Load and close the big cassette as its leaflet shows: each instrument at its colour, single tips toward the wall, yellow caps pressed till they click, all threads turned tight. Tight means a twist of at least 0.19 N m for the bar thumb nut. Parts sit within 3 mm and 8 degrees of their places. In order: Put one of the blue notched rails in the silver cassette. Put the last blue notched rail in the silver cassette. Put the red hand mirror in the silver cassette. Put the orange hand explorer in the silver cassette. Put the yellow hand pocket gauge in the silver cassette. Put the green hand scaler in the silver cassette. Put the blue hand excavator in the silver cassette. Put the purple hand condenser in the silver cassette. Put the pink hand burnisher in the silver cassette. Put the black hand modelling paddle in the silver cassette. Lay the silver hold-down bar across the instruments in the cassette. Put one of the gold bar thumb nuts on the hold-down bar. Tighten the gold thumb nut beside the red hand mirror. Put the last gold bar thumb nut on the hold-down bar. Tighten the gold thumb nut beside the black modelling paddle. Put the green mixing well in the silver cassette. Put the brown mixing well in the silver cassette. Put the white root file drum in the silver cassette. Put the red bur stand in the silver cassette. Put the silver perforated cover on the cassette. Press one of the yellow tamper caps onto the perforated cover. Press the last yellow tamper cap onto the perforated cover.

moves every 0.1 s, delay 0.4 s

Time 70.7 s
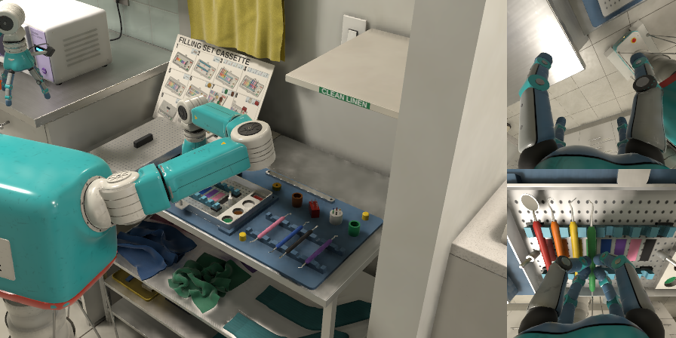C533 R460746618501600499510499401010t500490622i513500623m500513623r489500623e500685558 L338694648501600500593499464126t500573623i573500623m500427623r427500623e273672640

R499506499i483501490m501483490r515502491
R500504499i483502490m502483490r515502491
R500502499i483502490m502483490r515502491
Ri483502490m502482489r515502491
Ri483502490m502483490r515502491
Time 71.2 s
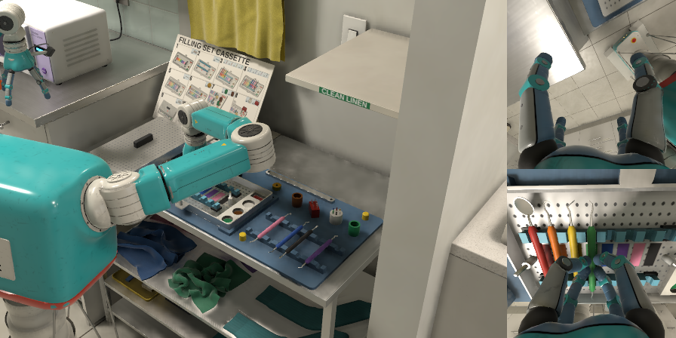C533 R460750618501600501509501400010t500490623i513500623m500513623r489500623e500686558 L338694648501600500593499464126t500573623i573500623m500427623r427500623e273672640

Ri483502490m502483490r515502491
Ri483502490m502483490r515502491
Rt500505497i491501495m501491495r508501496
Rt500499500i499500500m500499500r501500500
Rt500498500i502500500m500502500r498500500
Rt500498500i503500500m500503500r497500500
Rt500497500i504500500m500504500r496500500
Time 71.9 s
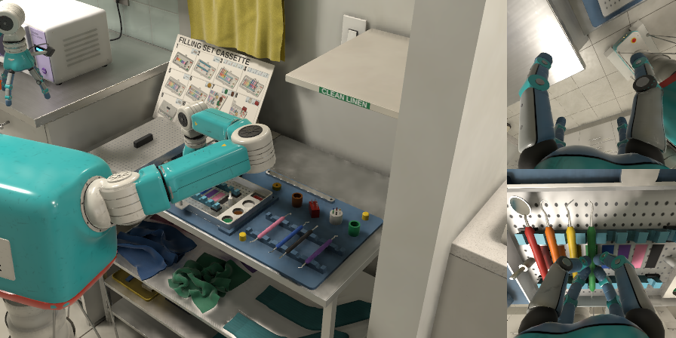C533 R460751618502600501509501400010t500490623i513500623m500514623r489500623e500687558 L338694648501600500593499464126t500573623i573500623m500427623r427500623e273672640

Rt500493500i506500500m500506500r494500500
Rt500492500r494500500
R500499500t500495500i502500500m500501500r496500500
Rt500499500
Ri499500500
